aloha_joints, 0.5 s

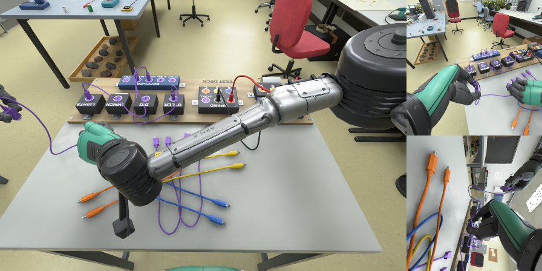R joints 103 4 -107 114 15 -63 38, 422 203 62, 78 4 -62, 6 99 13, 2, tips 14 35 125, 16 59 127, 7 45 63, -10 43 56, -22 42 51. L joints 26 140 -41 120 13 35 136, 414 366 167, 2 -55 -83, -100 0 -2, 3, tips 16 -34 125, 16 -59 126, 6 -45 63, -10 -43 56, -22 -42 51. Torso joints 198. Base. Head 0 40. Camera 162 0 400, 64 0 -77, 0 -100 0
[0.461, 2.440, -0.715, 2.090, 0.234, 0.617, 2.376, 0.03, 0.016, -0.034, 0.125, 0.016, -0.059, 0.126, 0.006, -0.045, 0.063, -0.010, -0.043, 0.056, -0.022, -0.042, 0.051, 1.791, 0.074, -1.863, 1.995, 0.261, -1.098, 0.655, 0.02, 0.014, 0.035, 0.125, 0.016, 0.059, 0.127, 0.007, 0.045, 0.063, -0.010, 0.043, 0.056, -0.022, 0.042, 0.051, 0.198, 0.000, 0.000, 0.000, 0.000, 0.697]

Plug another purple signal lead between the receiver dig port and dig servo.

[0.458, 2.437, -0.716, 2.090, 0.233, 0.614, 2.375, 0.00, 0.016, -0.043, 0.122, 0.018, -0.049, 0.123, 0.006, -0.045, 0.064, -0.010, -0.043, 0.056, -0.021, -0.041, 0.051, 1.679, 0.100, -1.573, 1.951, 0.453, -1.274, 0.928, 0.00, 0.016, 0.045, 0.122, 0.018, 0.047, 0.123, 0.006, 0.045, 0.063, -0.010, 0.044, 0.055, -0.022, 0.042, 0.051, 0.199, 0.000, 0.000, 0.000, 0.003, 0.695]
